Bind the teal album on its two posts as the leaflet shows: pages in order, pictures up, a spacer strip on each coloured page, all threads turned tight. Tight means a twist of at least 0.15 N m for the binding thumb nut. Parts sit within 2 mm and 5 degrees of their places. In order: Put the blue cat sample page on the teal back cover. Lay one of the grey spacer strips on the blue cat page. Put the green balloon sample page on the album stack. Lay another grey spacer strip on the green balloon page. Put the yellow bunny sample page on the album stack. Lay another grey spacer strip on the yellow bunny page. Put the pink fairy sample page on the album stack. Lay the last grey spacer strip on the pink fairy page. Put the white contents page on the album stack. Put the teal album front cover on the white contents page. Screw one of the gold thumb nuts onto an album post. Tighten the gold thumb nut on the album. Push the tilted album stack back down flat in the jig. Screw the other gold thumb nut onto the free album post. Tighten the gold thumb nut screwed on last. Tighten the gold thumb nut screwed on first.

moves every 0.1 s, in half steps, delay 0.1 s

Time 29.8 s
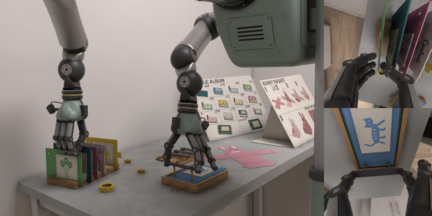C508 R510576502487598482574498433098t500440646i523593637m500555648r477570647e541474578 L431564510497600496550505586009t500514645i523487647m500487647r477487647e443453450

L503506500
hold
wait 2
R503500500
R503502500
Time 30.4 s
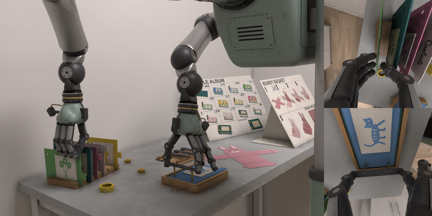C508 R510576503487598482574498433098t500440646i523593637m500555648r477570647e541474578 L431565510497600496550505586009t500514645i523487647m500487647r477487647e443454451

hold
R501502499
R501504499
R503506500
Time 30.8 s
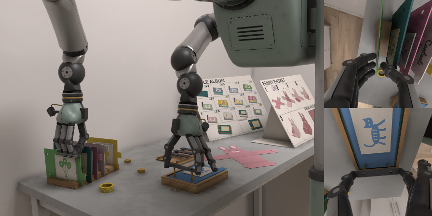C508 R510577502487598482574498433098t500440646i523593637m500555648r477570647e541475578 L431565510497600496550505586009t500514645i523487647m500487647r477487647e443453451

R503506500
R503504500
R501502499
hold
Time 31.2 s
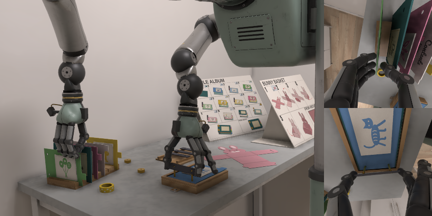C508 R510578503487598483574498433097t500440646i523593637m500555648r477570647e541476578 L431565510497600496550505586009t500514645i523487647m500487647r477487647e443453451

hold
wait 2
R503490500499500501500
R503480500496500504500
R504480502481498515500
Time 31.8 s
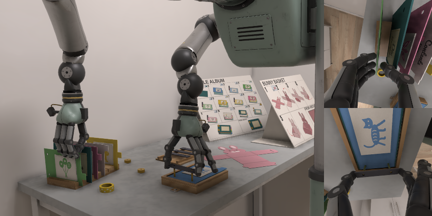C508 R510576503486597481574498433097t500440646i523593637m500555648r477570647e543475579 L431565510497600496550505586009t500514645i523487647m500487647r477487647e443454451

R508486503465496527500
R511490509456496535500e653542585
R511492512456498538500e658544566 L504498502500500500500
R508492509466498531500 L503498500
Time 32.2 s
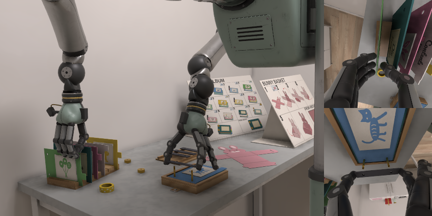C508 R511574503465582455576497436097t500440646i523593637m500555648r477570647e571483595 L431565510497600496550505586009t500514645i523487647m500487647r477487647e443454450

R503494503480498519500
R500498500490500510500
hold
R501500499499500501500
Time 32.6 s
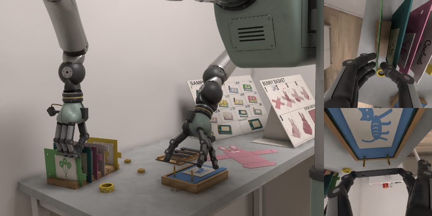C508 R511573504459574447577498436097t500440646i523593637m500555648r477570647e581486597 L431565510497600496550505586009t500514645i523487647m500487647r477487647e443454451

hold
hold
hold
hold
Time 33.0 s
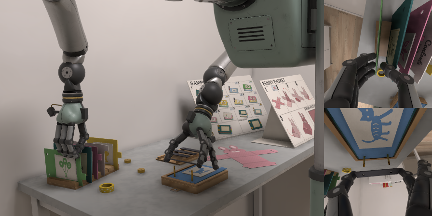C508 R511573504458574447577498436097t500440646i523593637m500555648r477570647e581486597 L431565510497600496550505586009t500514645i523487647m500487647r477487647e443454451

hold
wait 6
R499504493519502482500
R498510489537502466500
R492510491541504465500
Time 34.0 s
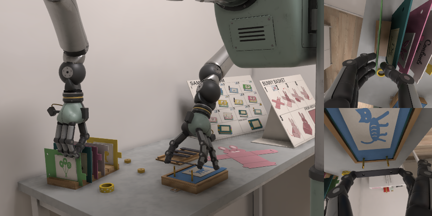C508 R511574503468584457576496435097t500440646i523593637m500555648r477570647e568482594 L431565510497600496550505586009t500514645i523487647m500487647r477487647e443454451

R492510494536504469500
R497506497523502481500
R501504499
hold
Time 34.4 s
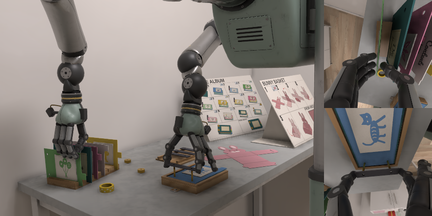C508 R510576502481594473574496433097t500440646i523593637m500555648r477570647e551478586 L431566510498600496550505586009t500514645i523487647m500487647r477487647e443454451

hold
hold
hold
hold
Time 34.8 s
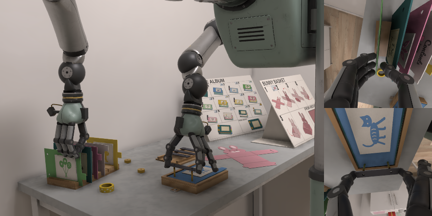C508 R510577503481594473574496433097t500440646i523593637m500555648r477570647e550478585 L431565510497600496550505586009t500514645i523487647m500487647r477487647e443454451

hold
hold
hold
hold
R501500501
